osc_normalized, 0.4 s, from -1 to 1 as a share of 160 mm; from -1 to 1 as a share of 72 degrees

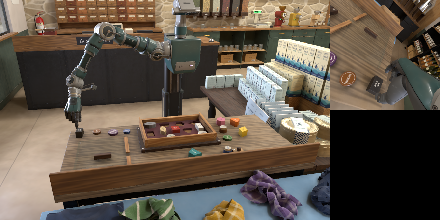R 323 -666 75, 0 -1 -100, 98 -19 0, 42, tips 15 8 124, 15 85 125, 6 44 74, -10 41 66, -21 39 60. Base. Camera 1646 -576 699, -88 26 -40, 28 96 1

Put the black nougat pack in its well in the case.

[-0.009, 0.011, -0.090, 0.006, -0.004, 0.000, 0.14, 0.000, 0.000, 0.000, 0.000, -0.010, 0.000, 0.000, 0.000, 0.000, 0.000, 0.000, 0.000, 0.000, 0.000, 0.000, 0.000, 0.000, 0.000]
